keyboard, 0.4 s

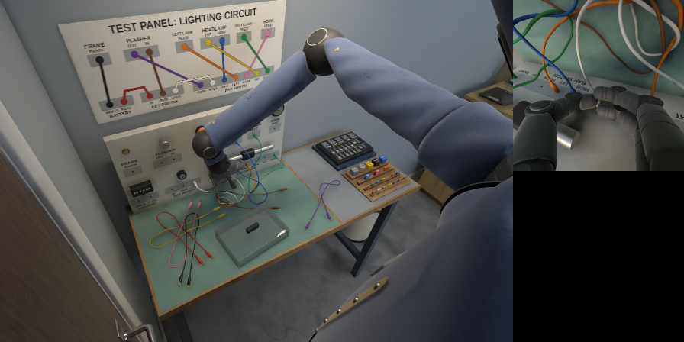R -98 841 890, 5 78 63, -87 33 -35, 0, tips 0 -13 161, 15 2 159, -15 8 160. Base. Camera 912, 2 68 74, 100 -3 0

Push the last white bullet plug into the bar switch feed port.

> a2 w3 e1 middle 0 1 3 B 0 0 -0.1
